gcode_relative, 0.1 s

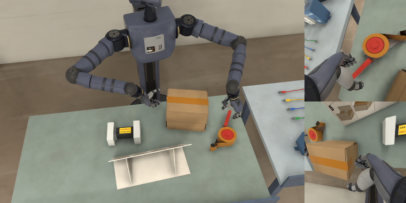R 387 -60 1010, -38 88 -29, 35 -16 -92, 65, tips 15 7 124, 21 87 125, 3 87 125, -13 88 122, -27 88 110. L 547 336 888, -31 -22 -92, -71 -59 38, 65, tips 15 -7 124, 21 -86 125, 4 -87 126, -12 -88 122, -27 -89 109. Base. Camera 1384 -325 2273, -60 14 -79, 27 96 -4

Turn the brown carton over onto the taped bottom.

T1 G91 G1 X-3.0 Y0.8 Z-10.0 A1.6 B3.1 C-1.7 S65.0
T2 G91 G1 X-3.5 Y-6.8 Z8.3 A-2.1 B2.8 C-0.5 S65.1
